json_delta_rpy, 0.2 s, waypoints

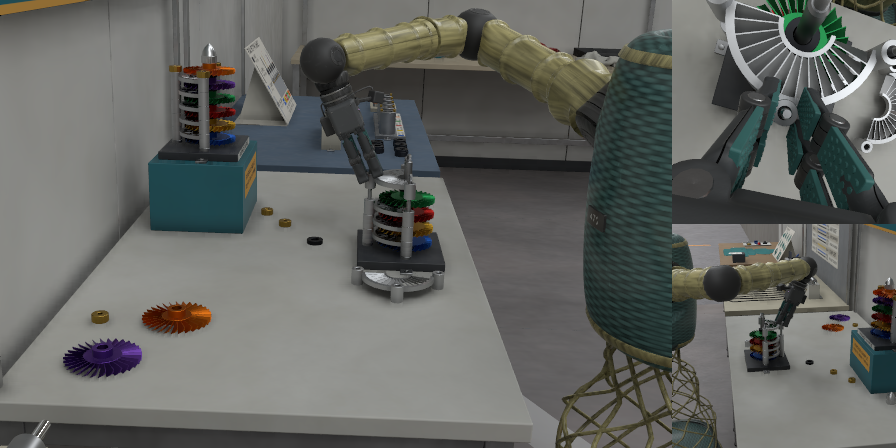R 492 -413 175, -41 5 -91, 14 99 -1, 18. Base. Camera 779 1205 579, -13 -94 -30, -99 13 3

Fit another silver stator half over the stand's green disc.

{"arm": {"position": {"x": -0.4, "y": -0.1, "z": -20.3}, "rotation": {"roll": 0.2, "pitch": -0.2, "yaw": -0.6}, "grip": 0.00}, "base": {"forward": 0.8, "left": 0.0, "turn_left": 0.0}}
